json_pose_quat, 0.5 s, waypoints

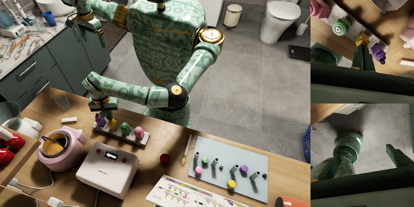R 289 -281 284, 0 0 -100, 0 -100 0, 110. L 533 -15 129, 0 0 -100, 59 -81 0, 4. Base. Camera 792 431 805, -50 -36 -79, -54 84 -4
{"right": {"position": [0.289, -0.281, 0.284], "rotation": [0.000, -1.000, 0.000, 0.001], "gripper": 0.110}, "left": {"position": [0.533, -0.015, 0.129], "rotation": [0.002, -0.951, -0.309, -0.002], "gripper": 0.004}, "base": [0.000, 0.000, 0.000]}

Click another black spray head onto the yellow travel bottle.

{"left": {"position": [0.534, -0.016, 0.122], "rotation": [0.001, -0.951, -0.309, 0.001], "gripper": 0.007}}
